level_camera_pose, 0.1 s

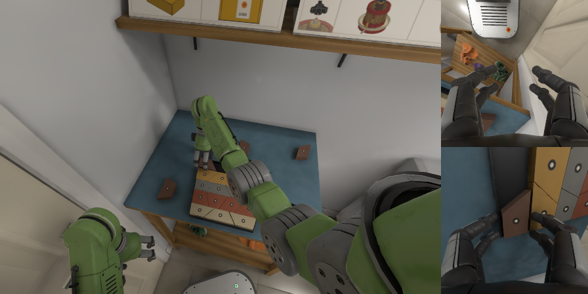R -67 693 467, -5 97 -22, -23 -23 -95, 55, tips 18 -36 146, 18 35 146, -18 35 147, -18 -36 147. L -251 660 105, 0 100 0, -96 0 -27, 58, tips 19 37 146, 18 -37 147, -18 -36 146, -18 37 147. Base. Camera 730, 0 79 62, 100 0 0
R483673367495597478477477405055t500500500i500500500m500500500r500500500 L437665276500600500404500473058t500500500i500500500m500500500r500500500 B500500500

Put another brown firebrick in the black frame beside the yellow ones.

R483672367495597478477477405056r500500499
